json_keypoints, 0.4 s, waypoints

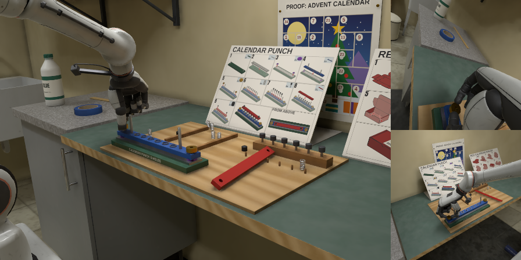R 530 243 917, 3 2 -100, 62 79 3, 9, tips 25 44 155, 26 86 156, 9 62 100, -14 58 88, -31 58 80. Base. Camera -57 -750 1229, 63 72 -28, 74 -67 -5
{"arm": {"points": [527.1, 240.3, 1037.3, 521.0, 231.6, 916.9, 539.2, 254.6, 917.9], "thumb": [24.6, 43.5, 154.6], "index": [25.9, 86.0, 156.5], "middle": [9.3, 62.4, 99.5], "ring": [-14.0, 58.0, 88.5], "little": [-30.9, 58.1, 79.7]}, "base": [0.0, 0.0, 0.000]}

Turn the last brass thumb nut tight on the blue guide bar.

{"arm": {"points": [526.9, 239.9, 1037.4, 519.5, 229.5, 916.9, 540.3, 255.9, 918.1], "thumb": [14.1, 41.8, 154.4], "index": [34.5, 87.9, 156.5], "middle": [9.3, 62.4, 99.0], "ring": [-14.0, 58.0, 88.6], "little": [-30.5, 58.2, 79.7]}, "base": [0.1, -0.1, 0.000]}
